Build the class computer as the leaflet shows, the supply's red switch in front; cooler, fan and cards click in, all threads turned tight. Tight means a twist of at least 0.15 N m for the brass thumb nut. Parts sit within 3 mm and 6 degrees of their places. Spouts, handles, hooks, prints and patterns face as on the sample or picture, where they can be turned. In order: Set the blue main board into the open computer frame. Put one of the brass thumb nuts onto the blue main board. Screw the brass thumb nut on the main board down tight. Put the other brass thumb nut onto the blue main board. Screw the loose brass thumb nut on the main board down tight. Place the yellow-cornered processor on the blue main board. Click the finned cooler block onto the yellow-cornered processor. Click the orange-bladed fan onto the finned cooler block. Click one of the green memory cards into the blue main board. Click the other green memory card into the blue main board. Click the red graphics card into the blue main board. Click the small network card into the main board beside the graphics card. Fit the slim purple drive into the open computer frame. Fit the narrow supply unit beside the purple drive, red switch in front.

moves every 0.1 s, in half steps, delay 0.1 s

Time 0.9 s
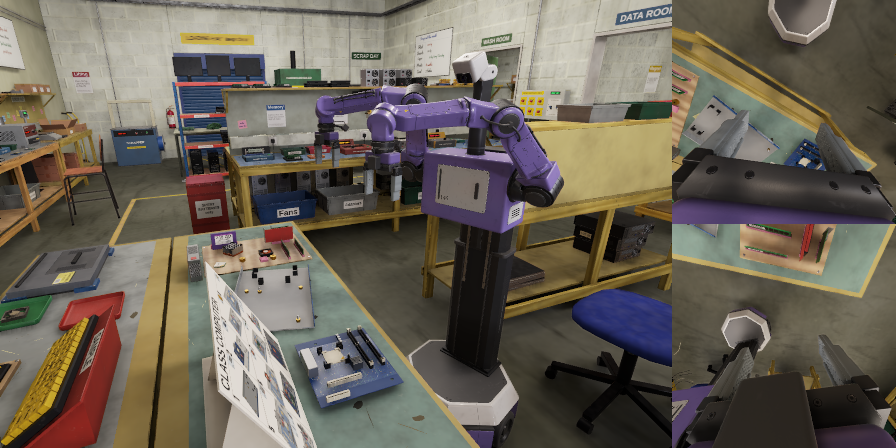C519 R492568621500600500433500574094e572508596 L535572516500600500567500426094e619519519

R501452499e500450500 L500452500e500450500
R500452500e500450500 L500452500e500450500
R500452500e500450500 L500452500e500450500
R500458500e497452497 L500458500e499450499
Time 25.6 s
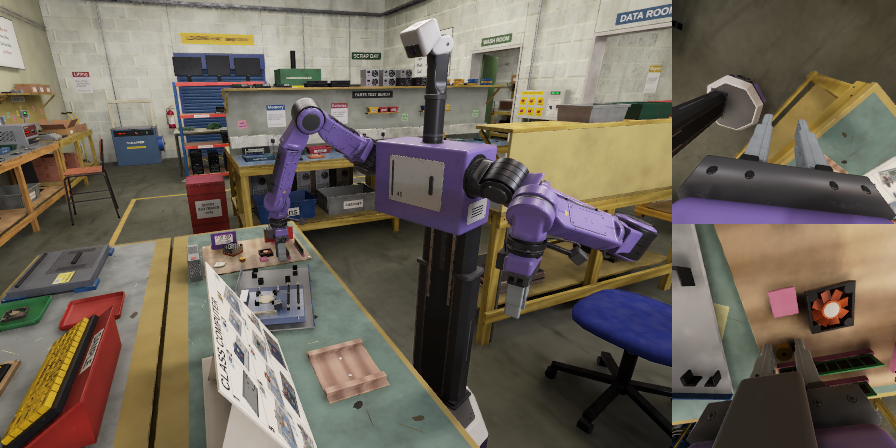C519 R447647568500600500466500594021e480517550 L593607414500600500438500422033e666580446

hold
R500498500
R500486500
R500470497500498500500
R502452487500486500500e538472479
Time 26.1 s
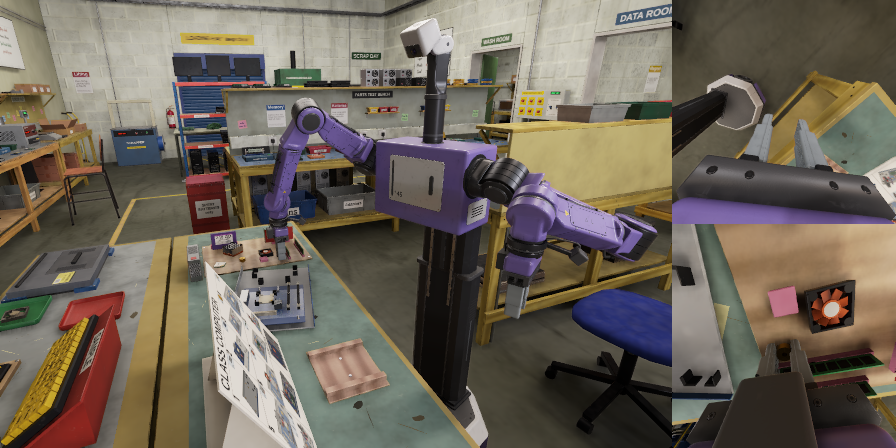C519 R448647568500600500466500594020e480516550 L593607414500600500438500422033e666580446

R508444474500470500500e549466474
R515456448500444500500e551470473
R520474423500418500500e544478474
R523488403500396500500e541484474
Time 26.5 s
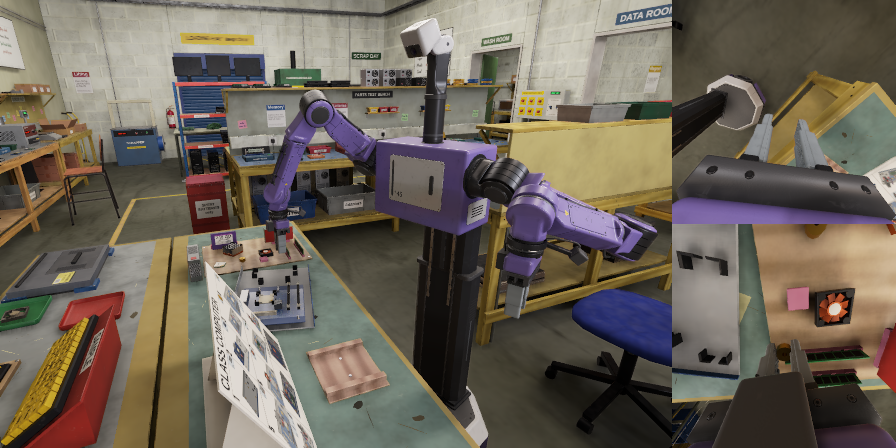C519 R449638564500600500450500587020e488511546 L593607414500600500437500422033e666580446

R525492391500382500500e541488474
R527492387500374500500e540490475
R529490385500372500500e537492478
R530490384500372500500e532496479
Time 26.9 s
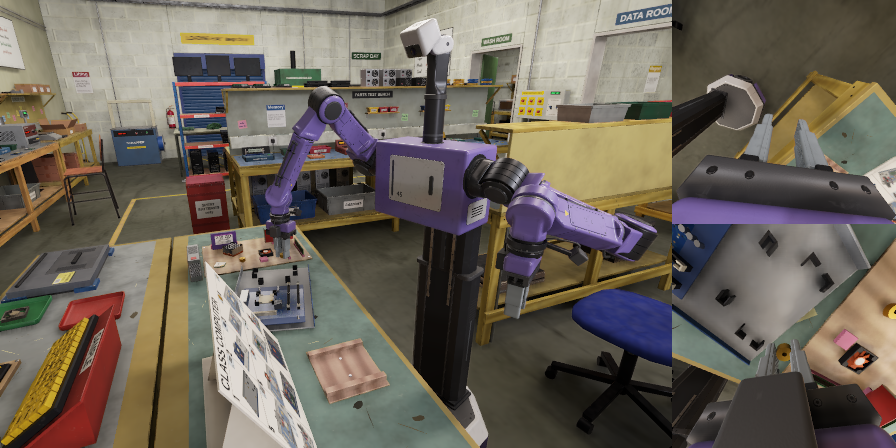C519 R453636545500600500406500534020e496508541 L593607414500600500438500422033e666580446

R530492384499374499500e528500480
R529492383499374499500e524502481
R529492385499374499500
R529492385499372499500e500504494
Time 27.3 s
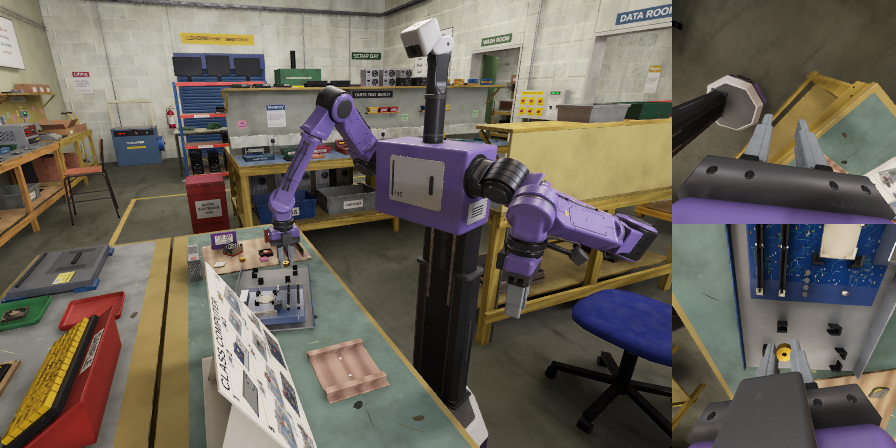C519 R459634524500600501411500455020e501508537 L593607414500600500438500422033e666580446

R529492385499372501500
R527492384499374501500
R527490384499374501500
R530490384499374499500
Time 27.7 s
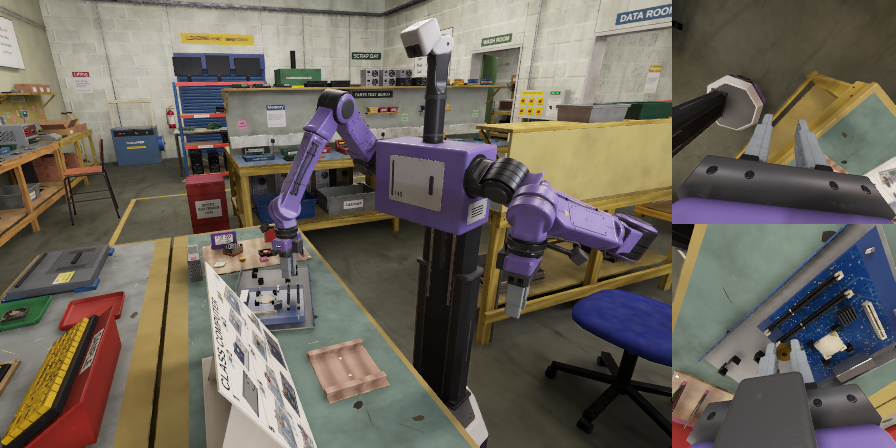C519 R464633503500600500471500404020e502510535 L593607414500600500437500422033e666580446

R530492384499374499500
R529492385499376499500
R525492391499380499500e459546491
R522494408499396501500e461546492
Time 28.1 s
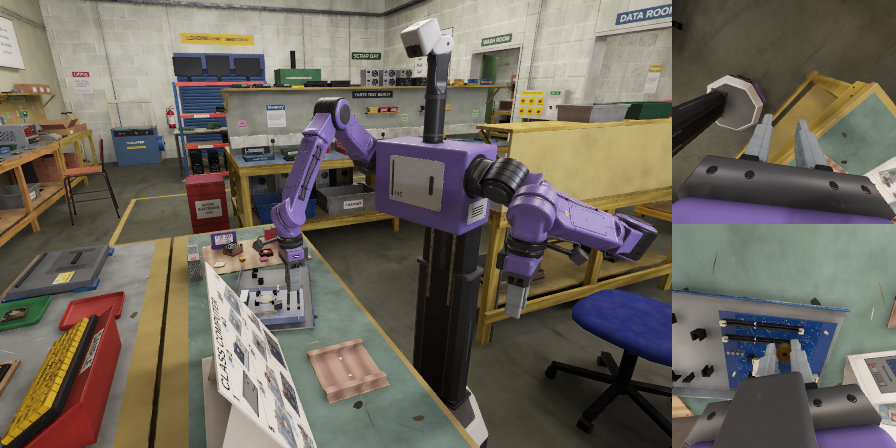C519 R470632482500600501549500413020e498516532 L593607414500600500438500422033e666580446

R517500426499418501500e462548494
R511522452497448500500e469548493
R507544475499472499500e476548489
R503552492
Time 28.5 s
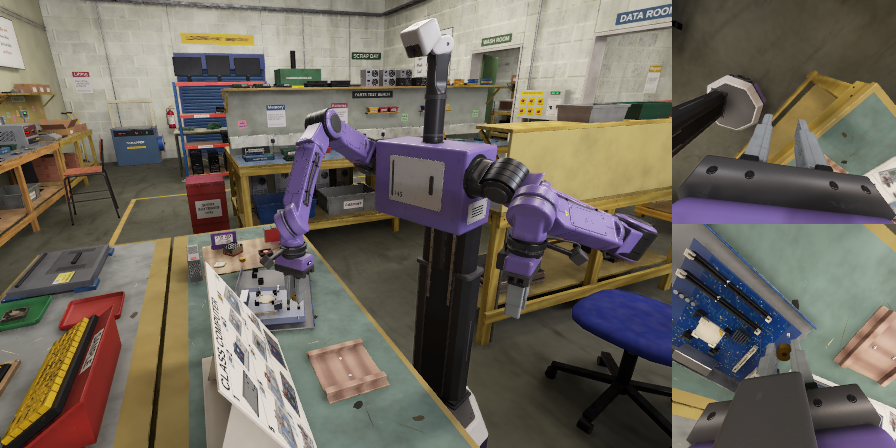C519 R473632467500600500588500452020e492524530 L593607414500600500438500422033e666580446

R500544497
R500526500499500501500
R501512501
hold
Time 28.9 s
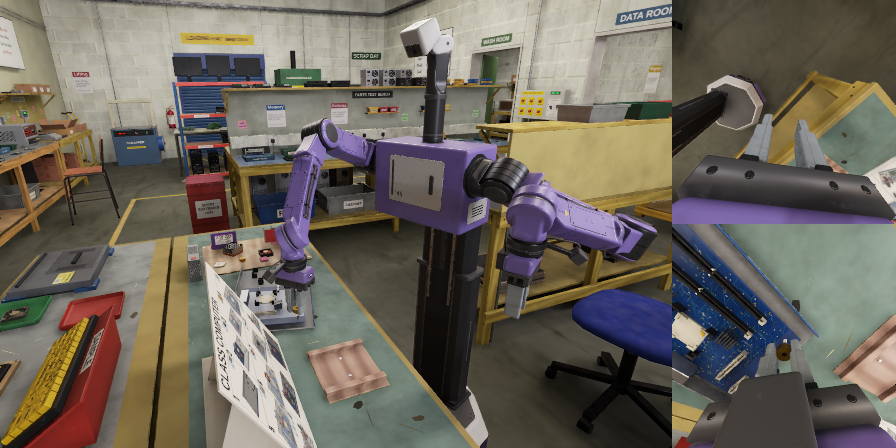C519 R473640466500600500590500456020e490531528 L593607414500600500437500422033e666580446

hold
hold
R500504500500494500500
R501510501500488500500e488510505
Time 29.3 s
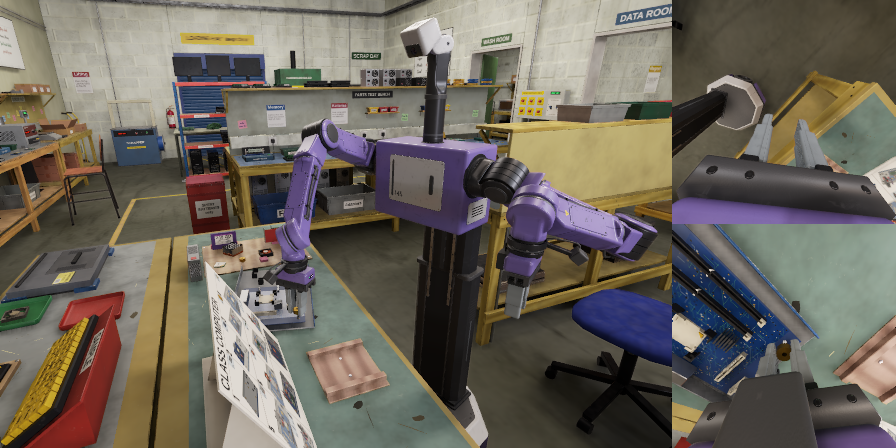C519 R474640466500600500590500457020e490531528 L593607414500600500438500422033e666580446

R501514501500476500500e478518509
R501512501500470500500
R500512500500468500500
R500508500e483516508
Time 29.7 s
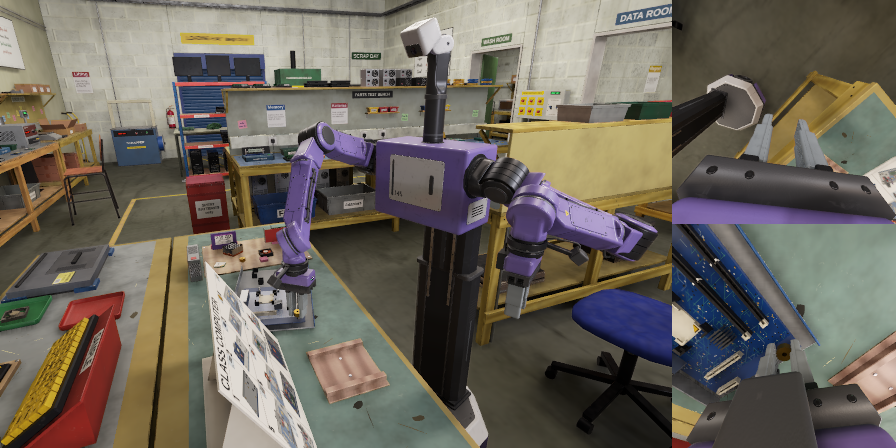C519 R474643466500600500596500471020e487533529 L593607414500600500437500422033e666580446

R500506500500528500500e493508504
R500502500500580500500
R500502500500618500500
R500502500500630500500
